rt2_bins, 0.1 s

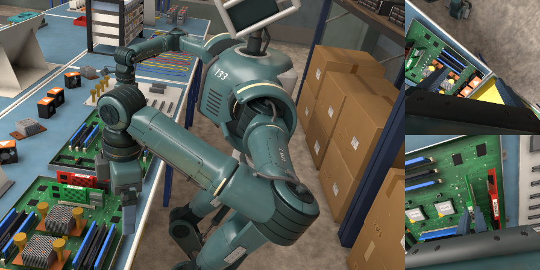R 394 -271 73, 0 0 -100, -21 -98 0, 11. L 351 408 219, 0 0 -100, -26 97 0, 110. Base. Camera 312 913 679, -16 -85 -50, -99 12 12

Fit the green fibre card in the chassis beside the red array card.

0 128 128 126 128 128 128 255 128 128 128 128 128 128 0 128 128 128
